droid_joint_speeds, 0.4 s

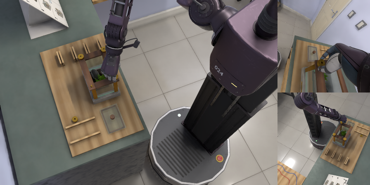R joints 52 95 -101 118 75 -10 -12, 304 -331 1039, 0 0 -100, 81 58 0, 11, tips 9 21 105, 17 51 105, 5 38 59, -8 35 52, -18 34 47. Torso joints 900. Base. Camera 592 127 2066, -28 -31 -91, -77 64 2

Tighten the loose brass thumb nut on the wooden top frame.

[0.00, 0.00, 0.00, 0.00, -0.01, 0.00, 0.01, 0.84, -0.002, -0.035, 0.006, -0.010, 0.034, 0.008, 0.000, 0.000, 0.000, 0.000, 0.000, 0.000, 0.000, 0.000, 0.000, 0.000, 0.000, 0.000, 0.000]
